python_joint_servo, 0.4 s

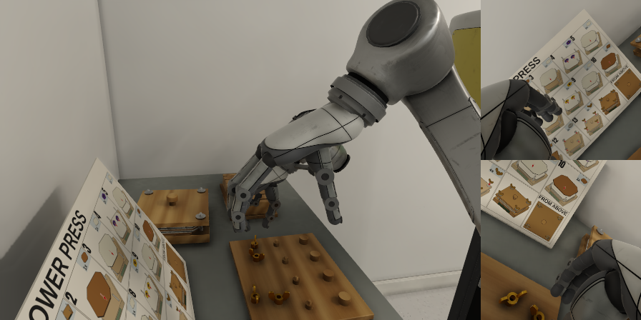R joints 41 35 -69 125 13 -94 82, 528 -58 77, 0 0 -100, 100 5 0, 28, tips 15 28 134, 25 72 135, 7 73 135, -11 44 71. L joints 35 43 -26 144 37 -115 62, 520 218 257, 0 0 -100, -100 0 0, 104, tips 9 10 133, 25 -112 135, 6 -113 135, -11 -113 131. Torso joints 738. Base. Camera 599 571 454, -5 -94 -33, -100 5 2
right.servo_j([0.711, 0.609, -1.205, 2.189, 0.226, -1.649, 1.433])
right.gripper.move(0.028)
right.move_thumb(0.015, 0.028, 0.134)
right.move_index(0.025, 0.072, 0.135)
right.move_middle(0.007, 0.073, 0.135)
right.move_ring(-0.011, 0.044, 0.071)
left.servo_j([0.605, 0.755, -0.451, 2.519, 0.652, -2.015, 1.083])
left.gripper.move(0.104)
left.move_thumb(0.009, 0.010, 0.133)
left.move_index(0.025, -0.112, 0.135)
left.move_middle(0.006, -0.113, 0.135)
left.move_ring(-0.011, -0.113, 0.131)
torso.move(0.738)
base.move(0.000, 0.000, 0.000)

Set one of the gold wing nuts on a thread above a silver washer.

right.servo_j([0.668, 0.581, -1.244, 2.096, 0.158, -1.579, 1.437])
right.gripper.move(0.027)
right.move_index(0.025, 0.073, 0.135)
